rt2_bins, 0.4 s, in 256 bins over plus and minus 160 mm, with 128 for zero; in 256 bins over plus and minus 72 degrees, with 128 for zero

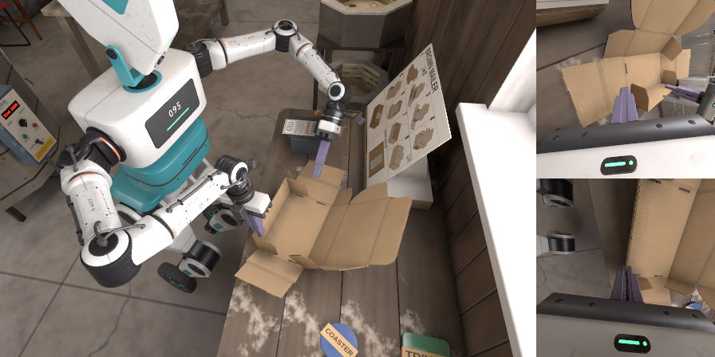R 433 -106 813, 18 0 -98, 98 0 18, 2. L 506 152 819, 2 -71 -71, 2 -71 71, 0. Base. Camera 716 -472 1634, -33 52 -79, 89 45 -7

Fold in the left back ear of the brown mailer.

0 128 128 128 128 128 128 255 169 148 125 135 129 148 255 128 128 128
